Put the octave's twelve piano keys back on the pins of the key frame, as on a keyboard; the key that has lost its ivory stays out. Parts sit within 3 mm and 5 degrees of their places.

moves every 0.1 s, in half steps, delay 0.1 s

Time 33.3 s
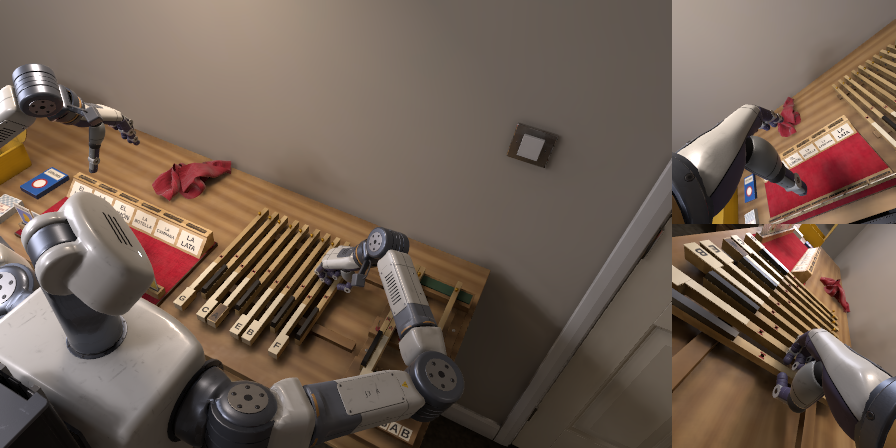C545 R513751454498600501412498547005t518532607i518561608m506544574r490540566l478539560e551708365 L391675479500600500453500412096t515512623i521394624m504394625r487393622l472396602e313675445

hold
Ri501495500
Rt500498499i500499499
R500502500t500500498i500498498m500500499r500500499l501500499
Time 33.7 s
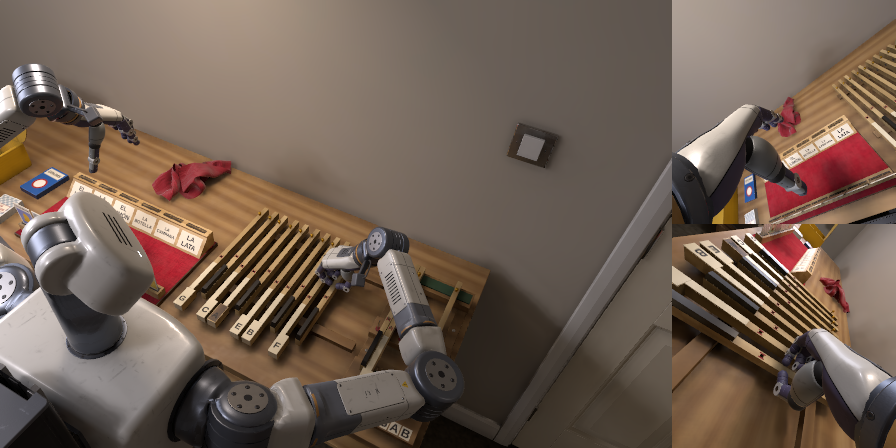C545 R513750454498600501412498547001t518535607i519558609m506544574r490540566l478539560e551708365 L391675479500600500453500412096t515512623i521394624m504394625r487393622l472396602e313675445

Rm500500497r500500497l501501498
R500500500i500498499l501500497
R500496500m500500497r500500497l500500498
R500484500r500501498l500501498
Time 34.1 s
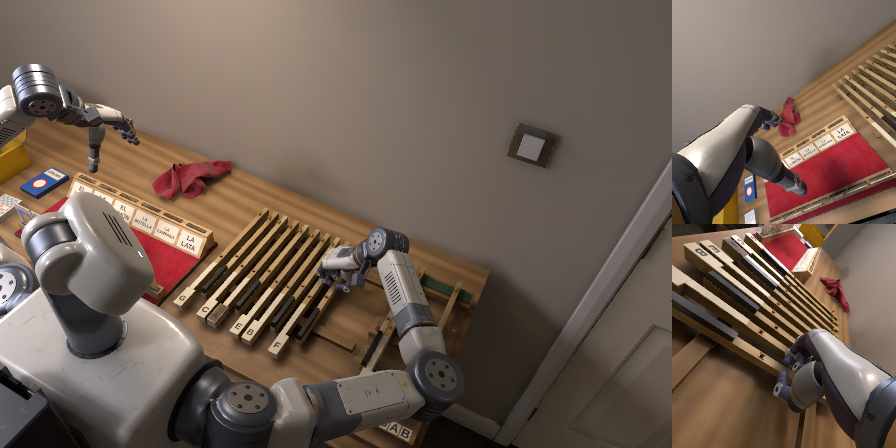C545 R513751454498600501412498547001t517534606i518558607m506544571r490540563l479539557e551708365 L391675479500600500453500412096t515512623i521394624m504394625r487393622l472396602e313675445

R500464500
R500446500m500500499r500501499
R500436500
R500448500
